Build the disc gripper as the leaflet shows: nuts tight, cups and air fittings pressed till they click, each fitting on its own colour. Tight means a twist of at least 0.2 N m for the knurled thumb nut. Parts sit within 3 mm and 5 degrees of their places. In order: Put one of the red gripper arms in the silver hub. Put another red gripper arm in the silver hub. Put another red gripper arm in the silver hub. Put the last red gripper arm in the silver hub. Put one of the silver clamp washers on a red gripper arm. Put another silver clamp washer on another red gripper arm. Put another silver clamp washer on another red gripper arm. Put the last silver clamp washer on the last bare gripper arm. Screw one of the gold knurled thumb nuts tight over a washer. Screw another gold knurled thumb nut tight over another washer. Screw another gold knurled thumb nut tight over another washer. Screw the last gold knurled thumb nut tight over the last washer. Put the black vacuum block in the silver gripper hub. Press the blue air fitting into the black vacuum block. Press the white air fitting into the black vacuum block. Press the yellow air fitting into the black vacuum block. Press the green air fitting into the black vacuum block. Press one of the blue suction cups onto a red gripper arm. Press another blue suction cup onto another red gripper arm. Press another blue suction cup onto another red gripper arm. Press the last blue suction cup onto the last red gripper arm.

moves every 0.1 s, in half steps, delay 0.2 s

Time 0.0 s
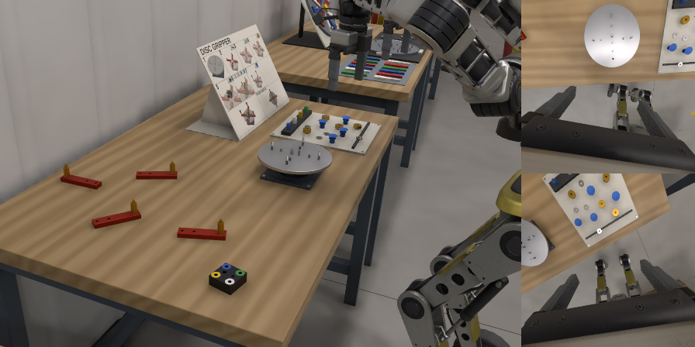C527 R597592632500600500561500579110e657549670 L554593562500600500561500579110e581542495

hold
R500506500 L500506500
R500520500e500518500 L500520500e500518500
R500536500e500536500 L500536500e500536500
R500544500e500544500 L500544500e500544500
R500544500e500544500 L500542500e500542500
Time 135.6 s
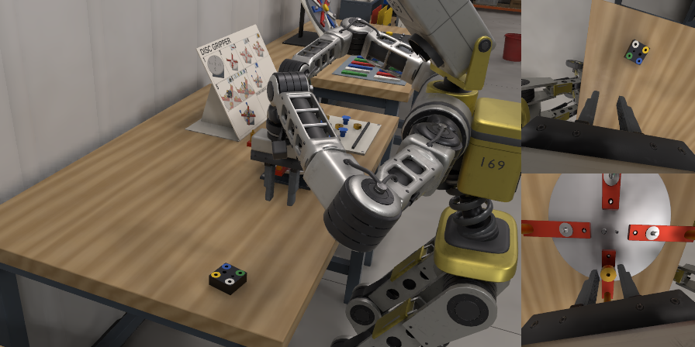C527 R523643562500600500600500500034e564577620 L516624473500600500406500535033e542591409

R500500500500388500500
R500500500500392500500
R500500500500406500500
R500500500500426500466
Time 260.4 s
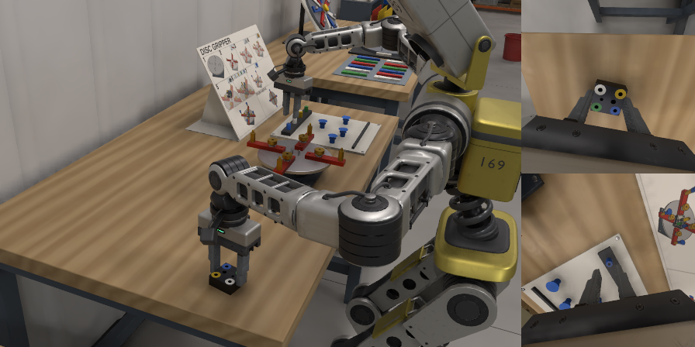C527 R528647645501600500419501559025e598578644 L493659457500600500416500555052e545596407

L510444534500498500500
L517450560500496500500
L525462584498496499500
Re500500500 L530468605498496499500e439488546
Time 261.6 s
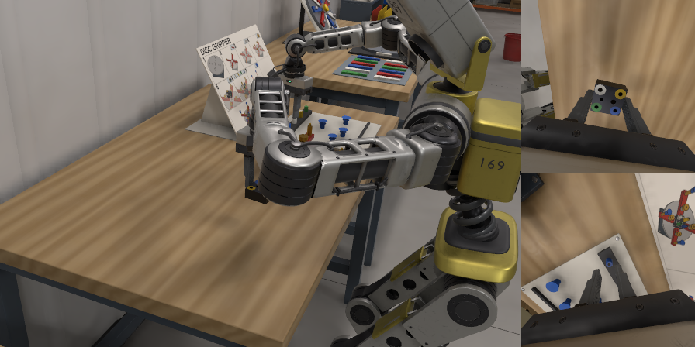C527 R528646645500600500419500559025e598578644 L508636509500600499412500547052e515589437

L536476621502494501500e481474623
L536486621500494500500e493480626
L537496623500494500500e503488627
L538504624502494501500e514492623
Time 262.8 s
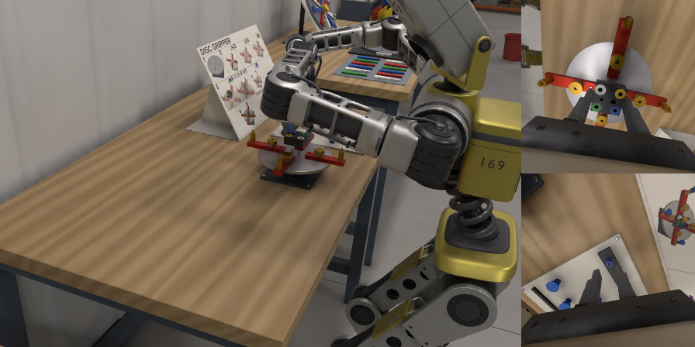C527 R528646645500600500419500559025e598578644 L529636577500600499407500536052e516584506

hold
hold
hold
hold
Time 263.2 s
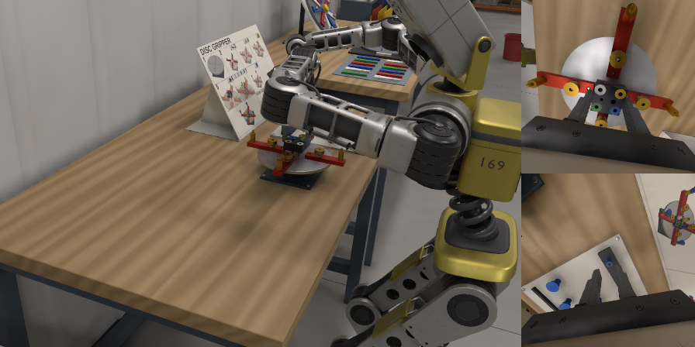C527 R528646645500600500419501559025e598578644 L529639577500600499407500536052e516586507

L500500500
L500502500503500499500
L500506500
L500508500
L500510500500498500500
L500510500
L498510499
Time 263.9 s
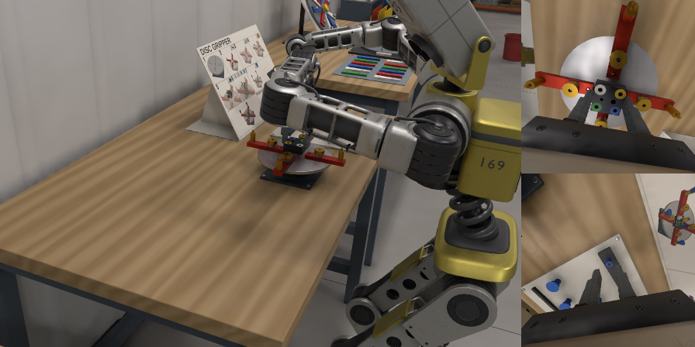C527 R528646645500600500419501559025e598578644 L529641577500600501407500536052e516587506

L500510500
L500510500
L500510500
L500506500
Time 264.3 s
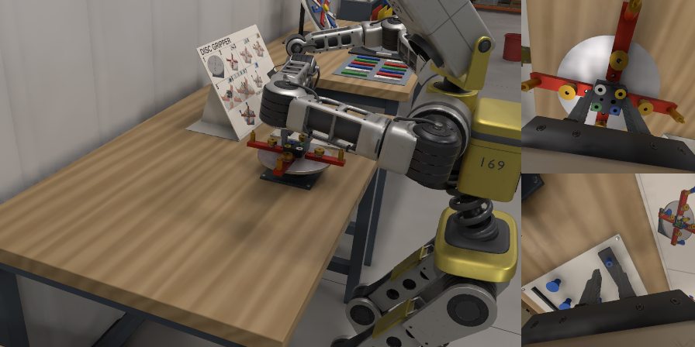C527 R528646645500600500419501559025e598578644 L529643577500600501406500535052e515588506

L500502500
hold
hold
L500500500
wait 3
R496508500500498500500 L500500500500500500510
R492518498 L500498500500500500509
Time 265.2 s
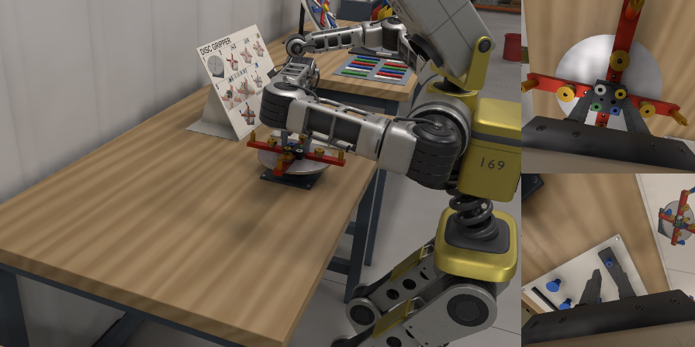C527 R528646645500600500419501559025e598578644 L529644577500600501406500535052e515589506

R494530499501498503500 L501488498
R498540499 L499474493
R500538500500500500500 L497460479
R500526500500500500495 L494454459
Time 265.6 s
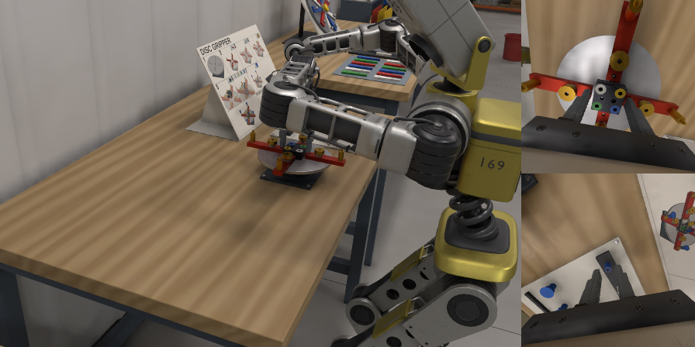C527 R526651645499600500419500558025e597579644 L529643577500600501406500535061e515588506

R500512500500500500500 L489460432
R500504500500500500480 L487472406
L483482386
L483488377
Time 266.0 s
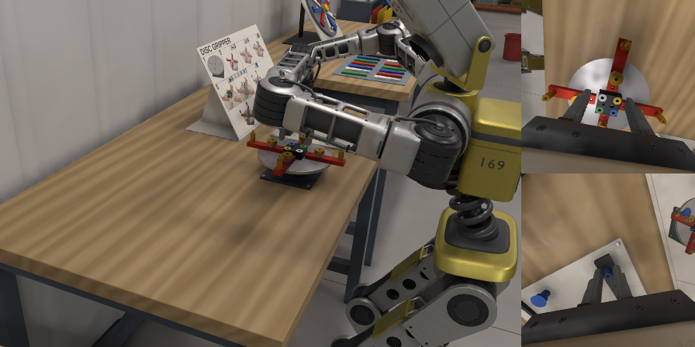C527 R526656645500600500419500558013e596582644 L527634566500600501406500535061e512584497

L482492375
L480496374
L483496373
L483496373
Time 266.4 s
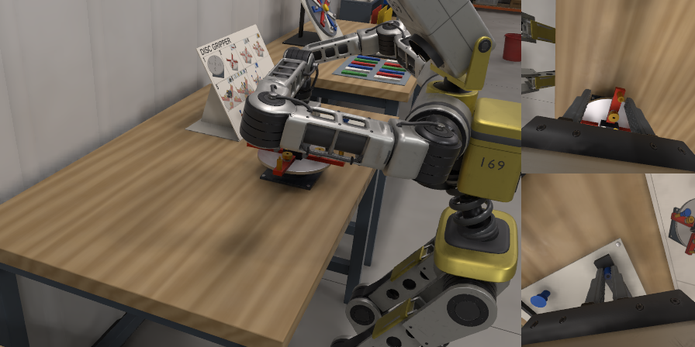C527 R526656645500600500419500558013e596582644 L523631540500600501406499535061e508583472

L483496373
L483496373e553506372
L482494375
L480494374
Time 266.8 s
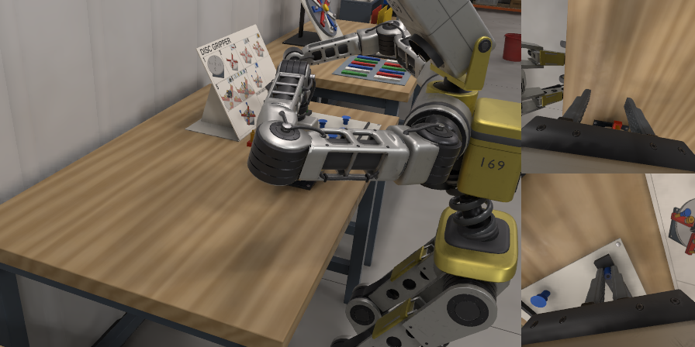C527 R526656645500600500419500558013e596582644 L520630512500600501406499535061e513586444

L481494372
L483496373
L489496374
L497494373
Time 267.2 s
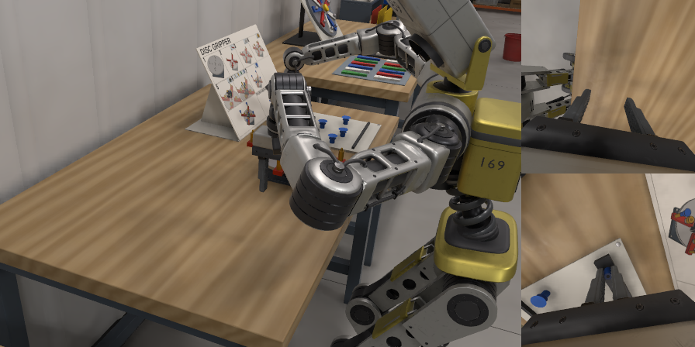C527 R526656645500600500419500558013e596582644 L516629485500600501406500535061e530589418

L514494373
L531496377
L540496379
L543494378
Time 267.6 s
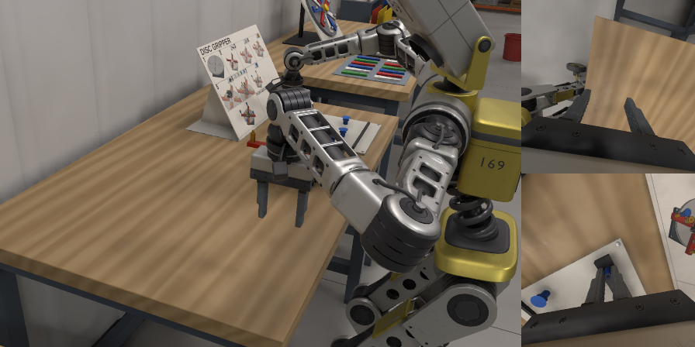C527 R526656645500600500419500558013e596582644 L518628458500600501406500535061e554594402

Re500500500 L543494378e632490490
L543496378e634458505
L545494379e623440517
L543492383e602448524
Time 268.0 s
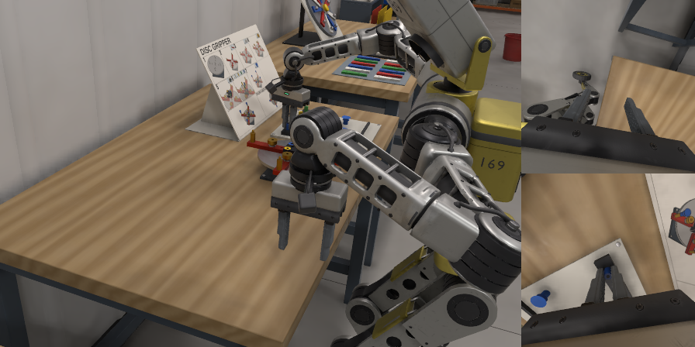C527 R526656645500600500419500558013e596582644 L527627432500600501406500535061e582596397

R500500500 L538492394e576470522
L532496409e550494516
L522498435
L513498460
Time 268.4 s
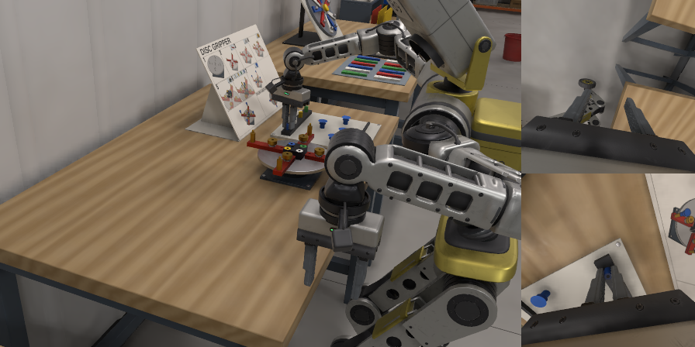C527 R526656645500600500419500558013e596582644 L536625408500600501406500535061e605586402

L506498483
L502500496
hold
hold
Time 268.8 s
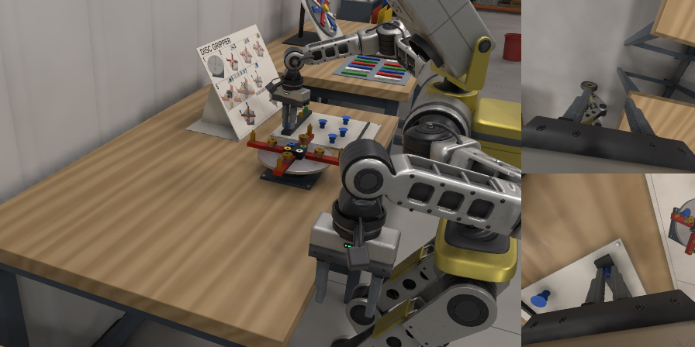C527 R526656645500600500419500558013e596582644 L539625401500600501406500535061e609586403

hold
R500488500
R501474498
R500454491500496500500
R499444479500490500500
R499448462500482500500
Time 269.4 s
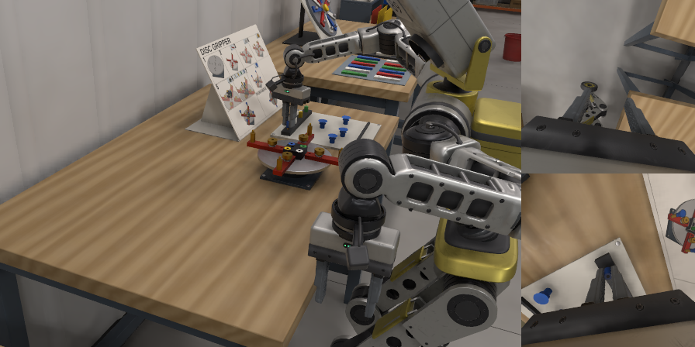C527 R526653645500600500419500558013e597581644 L539625401500600500406500535061e609586403

R500460442500472500500
R499466417501460498500
R500470397499452497500e482474487
R498470387498446499500e478470482
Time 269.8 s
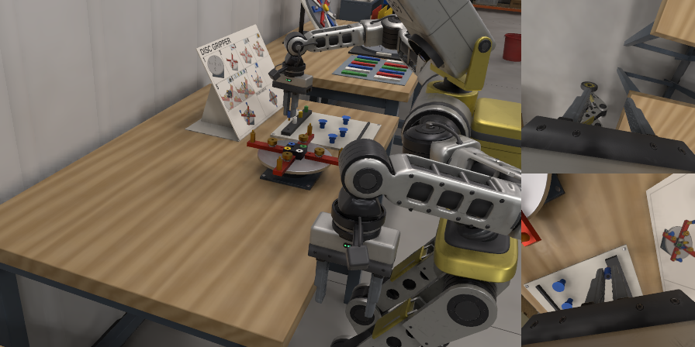C527 R526643637499600500412499547013e598577644 L539625401500600500406500535061e609586403

R499472386500444500500
R498474383500444500500
R498476383498446499500
R500486393498448499500
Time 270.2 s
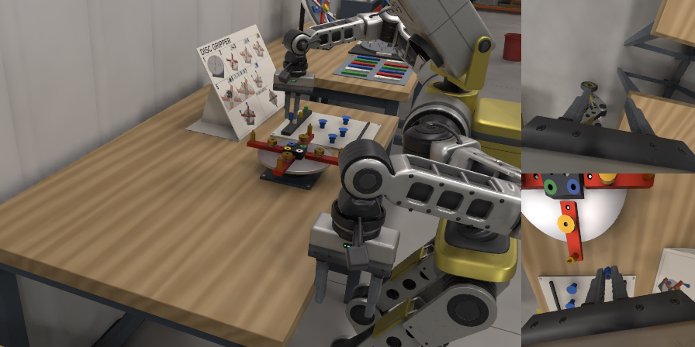C527 R526636614500600501400500509013e593571640 L539625401500600500406500535061e609586403

R500496406498454499500
R499504426498466499500
R499510448500476500500
R499518470500486500500
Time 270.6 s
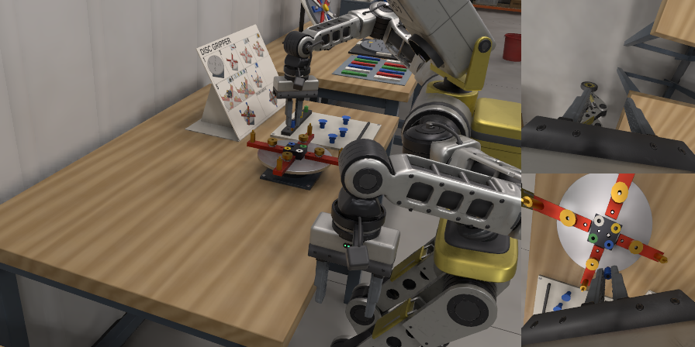C527 R526633590500600500404500471013e583568633 L539625401500600500406500535061e609586403

R499520488499494502500
R499514497
R500506500500500500500
hold
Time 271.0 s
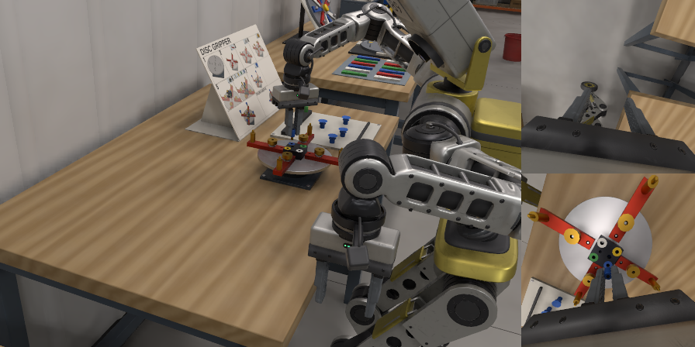C527 R526636583500600500409500459013e579569631 L539625401500600500406500535061e609586403

hold
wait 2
R501506503498500499500
R501510503
R500510500497500501500
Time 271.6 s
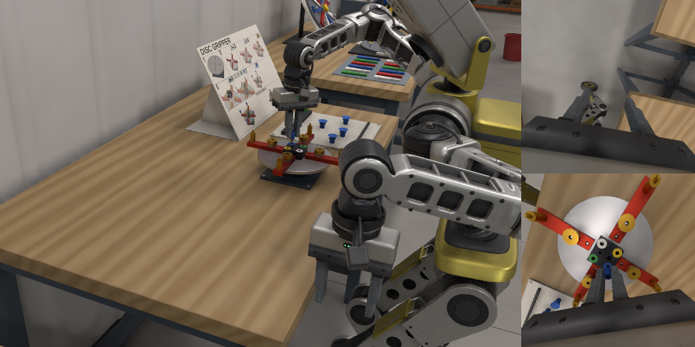C527 R526637583500600500409500459013e578569631 L539625401500600500406500535061e609586403

R500510500
R500510500
R500510500
R500510500
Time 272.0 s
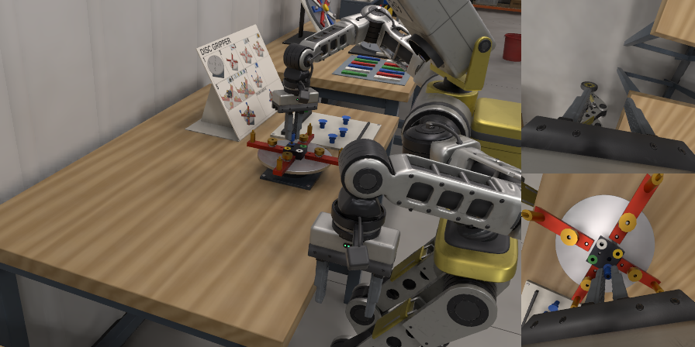C527 R526639583500600499409499459013e579570631 L539625401500600500406500535061e609586403

R500510500
R500510500
R500512500e497498496
R500516500
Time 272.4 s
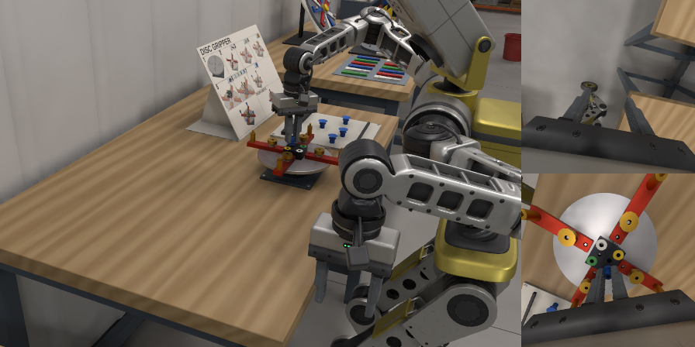C527 R526641583500600499409499459013e578571631 L539625401500600500406500535061e609586403

R500520500
R500524500
hold
R500518500
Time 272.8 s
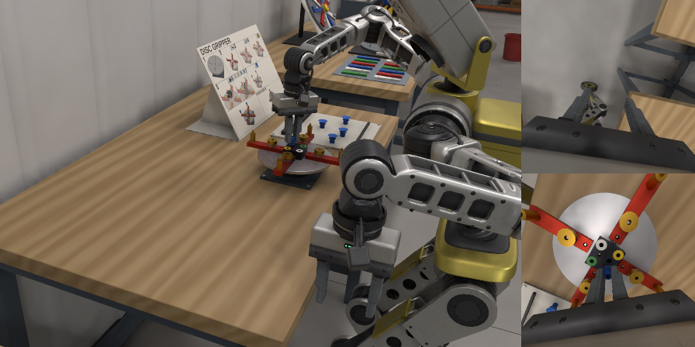C527 R526641583499600499409499459013e578570631 L539625401500600500406500535061e609586403

R500512500
R500508500
R500506500
hold
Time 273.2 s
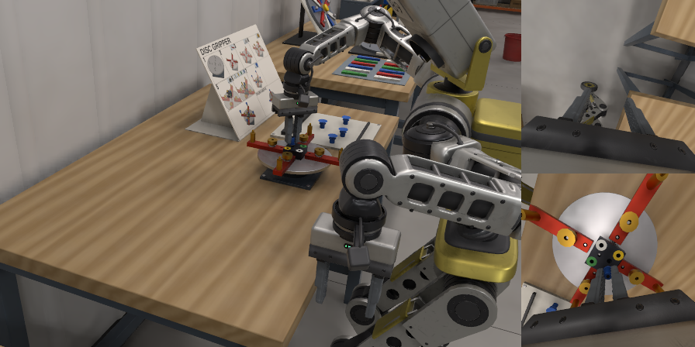C527 R526641583500600499409499459013e578571631 L539625401500600500406500535061e609587403

hold
R500500500500500500500
hold
hold
hold
R500500500500500500511
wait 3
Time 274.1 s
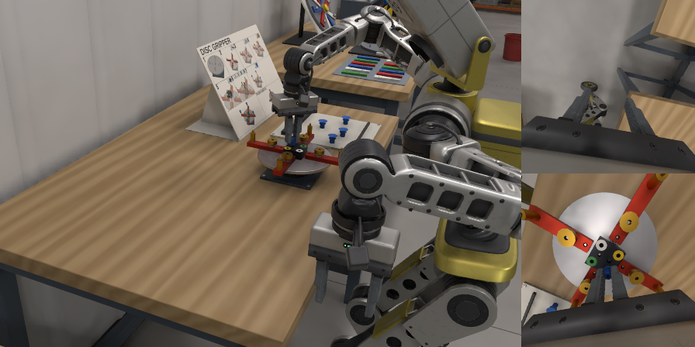C527 R526641583500600499409499459021e578570631 L539625401500600500406500535061e609586403

R500496500
R500482500
R499470506498500499500
R502466519
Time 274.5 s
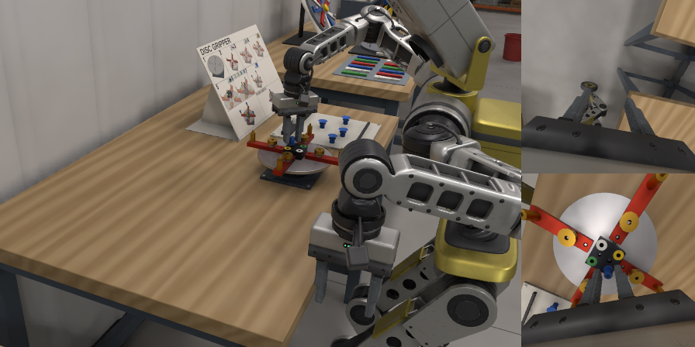C527 R526640583500600499409500459024e578570631 L539625401500600500406500535061e609586403

R504472540
R504486567
R506502590
R508514609503500499500
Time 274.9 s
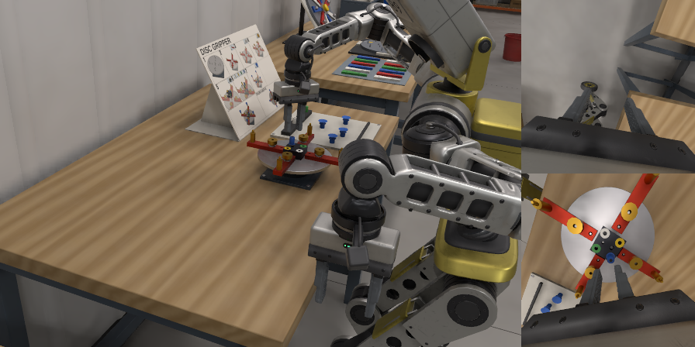C527 R527634589500600498409499459024e582569633 L539625401500600500406500535061e609586403

R509520621
R509520625
R511520626e546520523
R511520624e538516517
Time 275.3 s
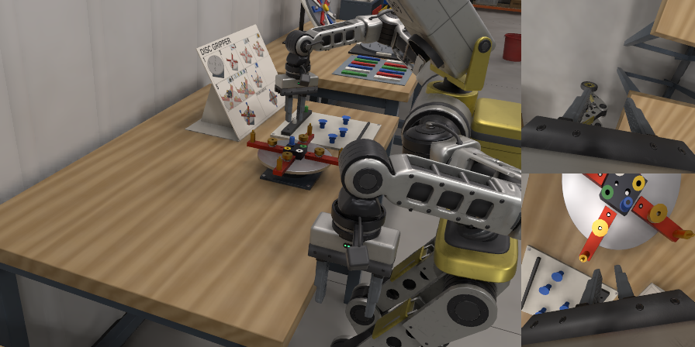C527 R528637613500600499409500459024e593574641 L539625401500600500406500535061e609586403

R508518623
R509520621
R509520612
R508516591
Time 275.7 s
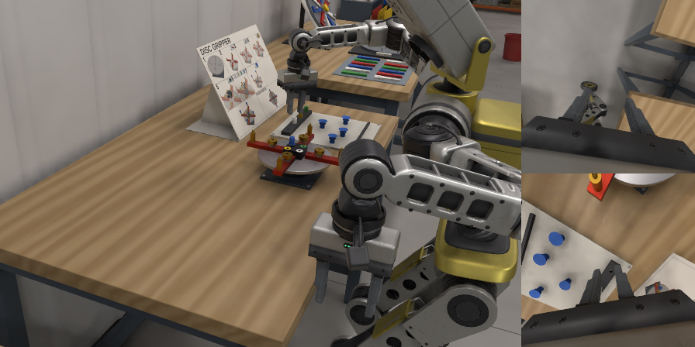C527 R530641640500600499409500459024e601578645 L539625401500600500406500535061e609587403

R504512564
R502514537
R499516515
hold
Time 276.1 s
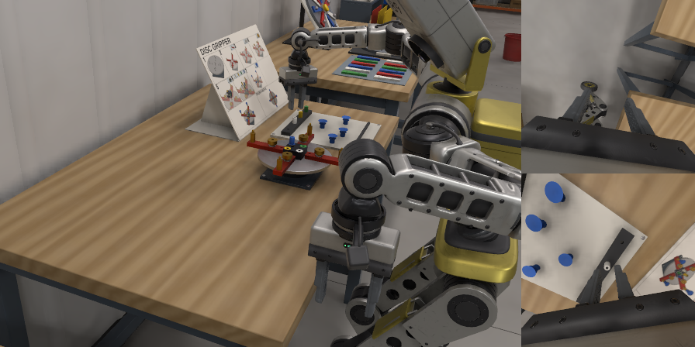C527 R532645658501600499409500459024e602582646 L539625401500600500406500535061e609587403

hold
R500500500
hold
hold
R500510500502498501500
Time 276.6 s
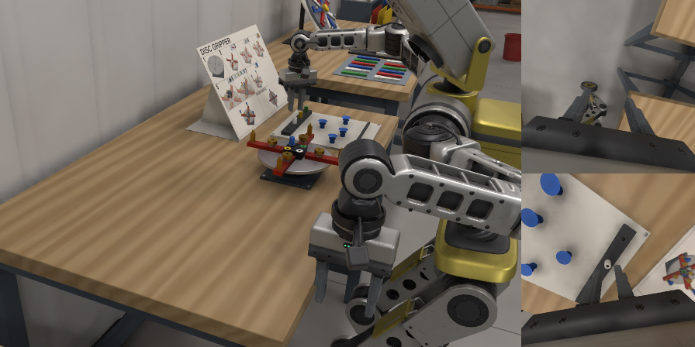C527 R532646659500600499409500459024e602583646 L539625401500600500406500535061e609587403

R501520498
R503534499
R502544501
R502538501
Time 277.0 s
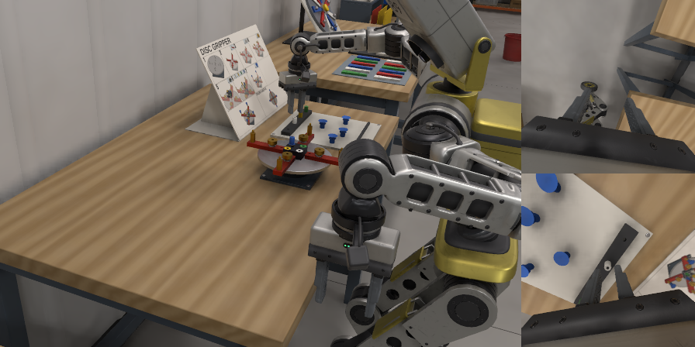C527 R532649659500600500409500458024e602584646 L539625401500600500406500535061e609587403

R500524500500500500496
hold
R500504500500500500480
hold
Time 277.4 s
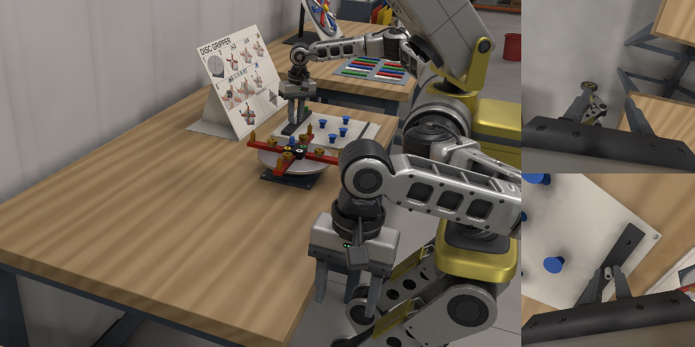C527 R532656659500600500409500458020e602586647 L539625401500600500406500535061e609587403

R500500500
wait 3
R500488500
R498472499e501484498
R498454490e504476497
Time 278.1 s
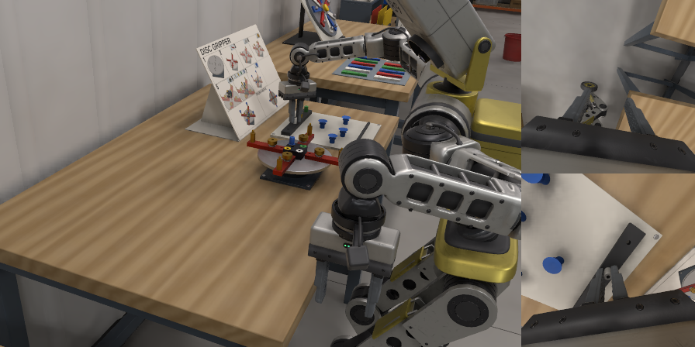C527 R532656659500600500409500458013e601586647 L539625401500600500406500535061e609587403

R501442476
R501444453
R498452432
R497458407
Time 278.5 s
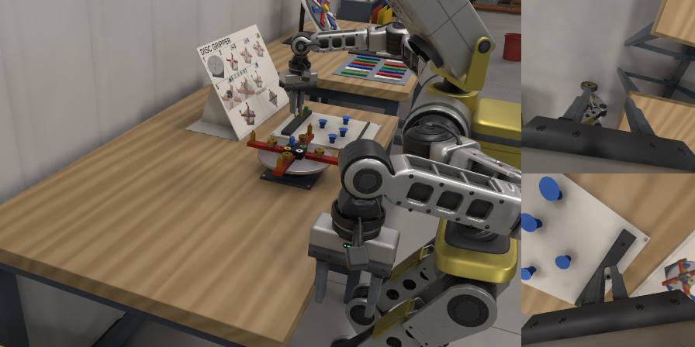C527 R532646655500600500409500458013e603582646 L539625401500600500406500535061e609587403

R498460392
R500462384
R498462383e479466485
R497464382
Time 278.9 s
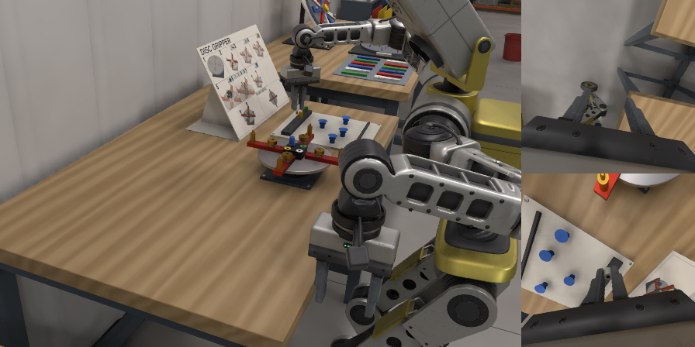C527 R532636635500600501409500458013e603578646 L539625401500600500406500535061e609587403

R497470380500502500500
R498484378
R498494378
R498502378
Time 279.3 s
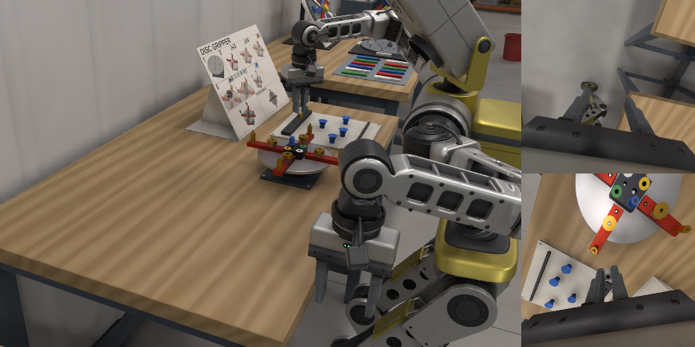C527 R531630609500600501409500459013e597571642 L539625401500600500406500535061e609587403

R498506383e443476458
R497506400e448478456
R497506420e456486462
R499516444e466498474
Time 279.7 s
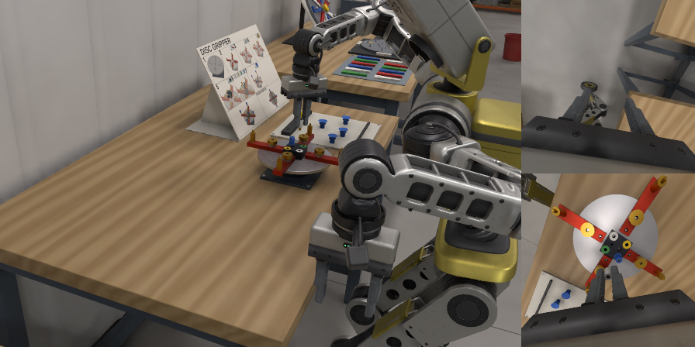C527 R531630583500600501409500459013e585566633 L539625401500600500406500535061e609587403

R498528463e475504483
R500532482
R501528494
R500518500
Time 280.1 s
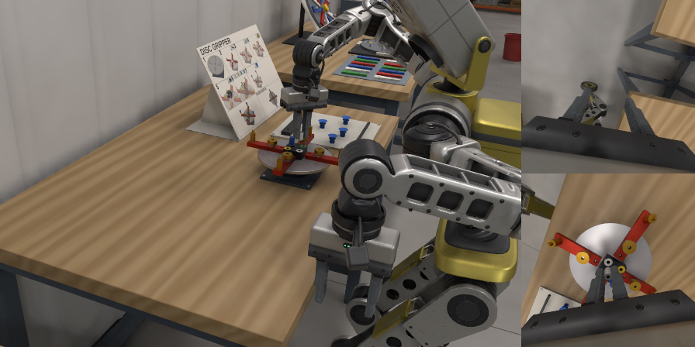C527 R531634572500600501409500459013e577565627 L539625401500600500406500535061e609586403

hold
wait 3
R499500502
R499502502497500501500
R499506502
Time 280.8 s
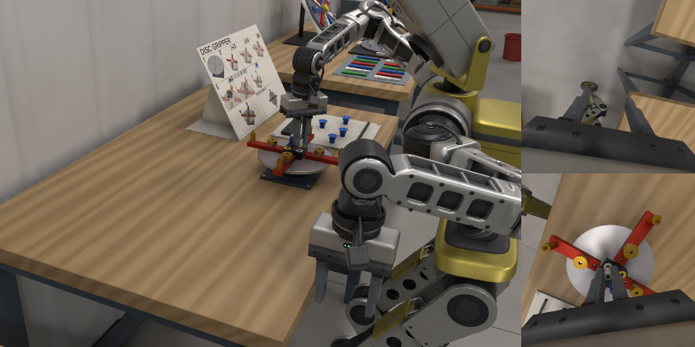C527 R531637572500600501409500459013e575566626 L539625401500600500406500535061e609587403

R502510501498500499500
R500510500
R500510500
R500516500
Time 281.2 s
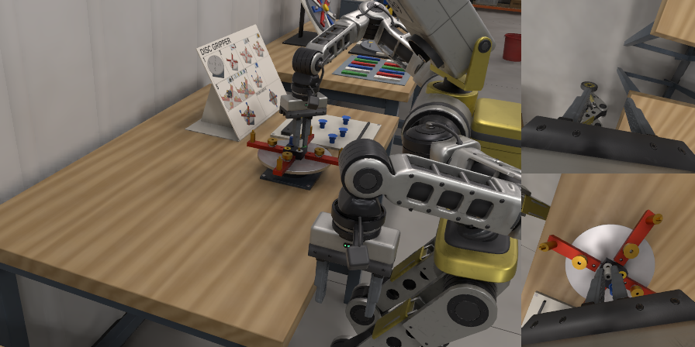C527 R531639572500600499409500459013e576567627 L539625401500600500406500535061e609587403

R500520500
R500524500
R500530500
R500534500
